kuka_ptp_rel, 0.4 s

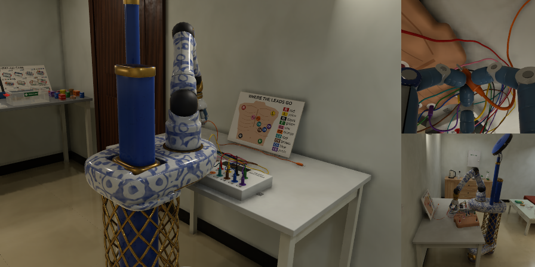R joints -50 35 -13 105 -2 42 99, 437 263 145, 9 -13 -99, 53 -84 16, 9, tips 0 -12 131, 12 6 132, -12 5 132. Torso joints 592. Base. Camera -843 -947 614, 70 66 -28, 69 -72 3

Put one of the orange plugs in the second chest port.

PTP_REL {A1 -20.59, A2 -3.58, A3 -8.23, A4 13.05, A5 -14.84, A6 -3.70, A7 16.07}
GRIP(0.0)
SET_thumb({thumb_x 0.0, thumb_y -1.5, thumb_z 0.1})
SET_index({index_x -0.9, index_y 0.6, index_z -0.7})
